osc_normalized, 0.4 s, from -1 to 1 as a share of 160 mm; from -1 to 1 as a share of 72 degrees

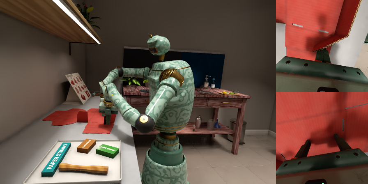R 490 -59 15, 1 0 -100, -1 -100 0, 80. L 444 168 29, 5 -21 -98, -100 7 -7, 0. Base. Camera 383 1104 384, -12 -98 -17, -99 11 5

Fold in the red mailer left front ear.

[0.000, 0.000, 0.000, 0.000, 0.000, 0.000, -0.45, 0.030, -0.414, 0.055, 0.072, 0.057, 0.004, 0.91, 0.000, 0.000, 0.000]
